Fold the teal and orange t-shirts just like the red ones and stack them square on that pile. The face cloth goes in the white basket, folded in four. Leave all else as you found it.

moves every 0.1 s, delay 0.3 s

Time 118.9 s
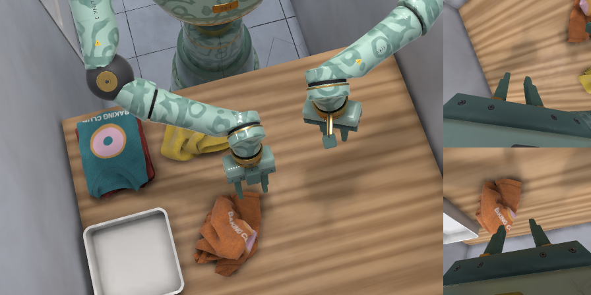C576 R521789295512588454597500525050e448718341 L567762322527594479410532528030e605699381

R499502501 L500502500
R499507501e500511502 L500507500e500508500
R500516501e500522503 L500515501e501516499
R500524500e500529503 L500523501e501523499
R500527499e501529503 L500528500e500526499
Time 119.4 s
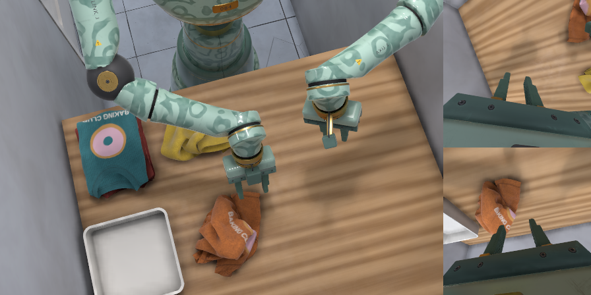C576 R521789295512588454597500525050e448718341 L567762322527594479410532528030e605700381

R499525500500500501500e501527502 L500526500e500525499
R500521501e500525500 L499521501e501522498
R500520501e498525499 L500520501e502521498
R500521500e498526499 L500521500e502522498
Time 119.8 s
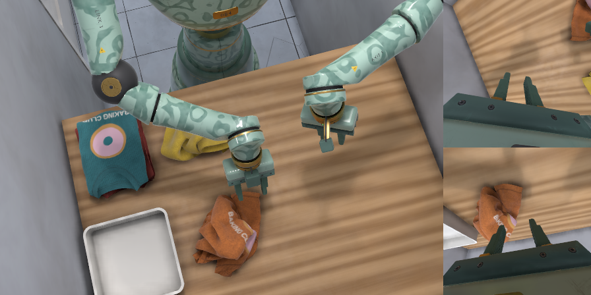C576 R521798295512588455597500525050e449728342 L567771322527594480410532528030e605708381

R500522500e498526499 L500521500e502523498
R500520500e497527499 L500520500e502522497
R500515500e496526498 L500515500e503519497
R500508500e497517499 L500508500
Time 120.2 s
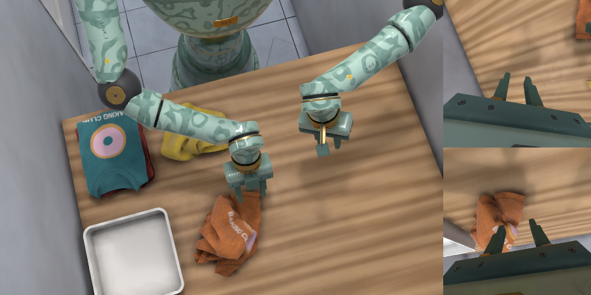C576 R521806295511588455597500525050e448739342 L567779322527594480410532528030e606717380

Re499507501
hold
hold
hold
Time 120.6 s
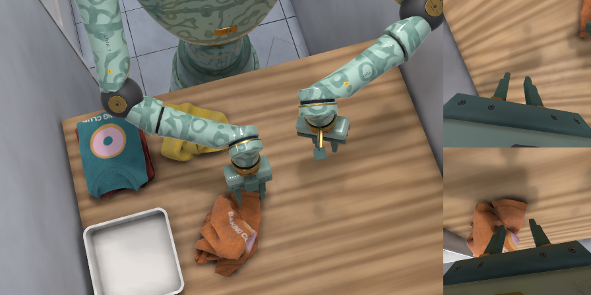C576 R521814295511588455597500525050e447749342 L567787322527594479410532528030e607725379

hold
L499500501e499510504
Le495524509
Le492534513
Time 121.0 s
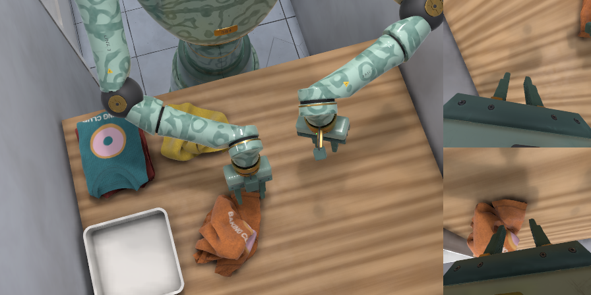C576 R521814295511588454597500525050e447749342 L567787322527594479410532528030e607725379

Le488536513
L500500500e485536513
Le482535513
Le478534513
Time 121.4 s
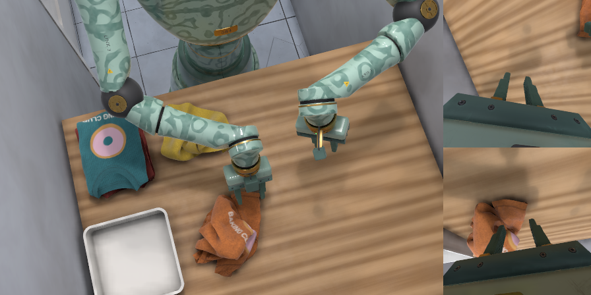C576 R521814295511588454597500525050e448749342 L566786322527594480409532528030e605733382

Le474533513
Le471532512
Le468530511
Le475521508
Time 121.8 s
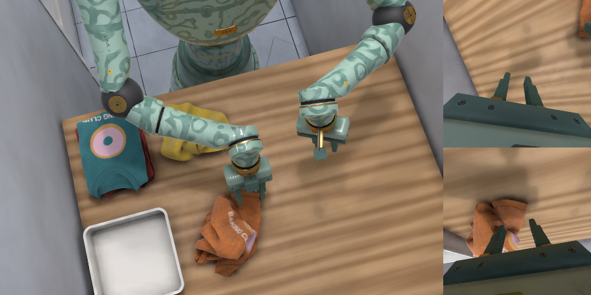C576 R521814295511588455597500525050e447749342 L566786322526594480409531528030e598747388

hold
hold
hold
R500501501 L509503496497497500500
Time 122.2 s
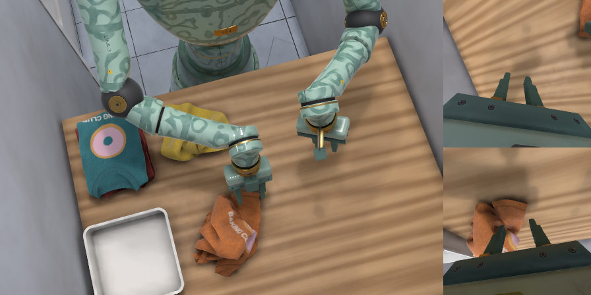C576 R521814295511588455597500525050e447749342 L567787322526594480409531528030e587759392

R499504501 L521506491495493501505
R500507501 L534511485492489502500
R500509501 L544513480490486502503
R501509502500499499500 L548515478488484501500
